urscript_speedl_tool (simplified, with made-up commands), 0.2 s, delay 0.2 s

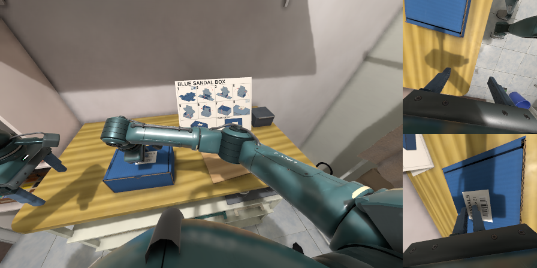R -222 408 345, -6 90 44, 13 44 -89, 12. L -409 342 179, 0 100 0, 17 0 -99, 86. Base. Head -11 42. Camera 528, 0 67 74, 100 0 0

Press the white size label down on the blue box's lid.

right: speedl(in_tool([0.154, -0.061, -0.099, 0.45, 0.02, 0.03]), a=5)
right: rq_move(162)
left: speedl(in_tool([0.000, 0.000, 0.000, 0.00, 0.00, 0.00]), a=5)
left: rq_move(56)
set_base([0.000, 0.000, 0.00])
set_head([0.00, 0.00])
